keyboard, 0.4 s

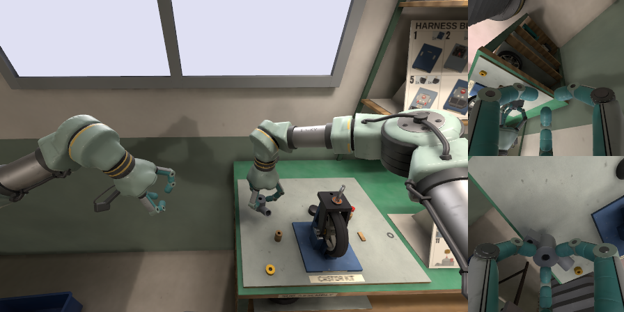R 86 502 432, 0 100 1, 48 1 -88, 32, tips 0 -24 132, 21 12 132, -21 12 132. L -191 411 363, 30 92 25, -94 23 27, 28, tips 0 22 133, 19 -11 133, -19 -11 132. Base. Camera 613, 0 60 80, 100 0 0

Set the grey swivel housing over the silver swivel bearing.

R> d45 r76 s7 e6 x15
